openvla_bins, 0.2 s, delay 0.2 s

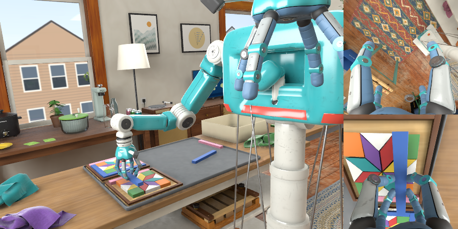R -169 240 1049, 10 97 20, -98 6 19, 32, tips 0 -23 122, 22 0 123, 0 23 122, -22 0 122. L 142 -38 322, 7 98 17, -59 -10 80, 126, tips 0 73 123, 73 0 123, 0 -73 123, -73 0 123. Base. Camera 479, -7 -98 -18

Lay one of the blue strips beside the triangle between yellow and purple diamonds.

122 133 118 129 129 128 35 128 128 128 128 128 128 128 128 128 128 128 128 128 128 128 128 128 128 255 128 128 128 128 128 128 128 128 128 128 128 128 128 128 128
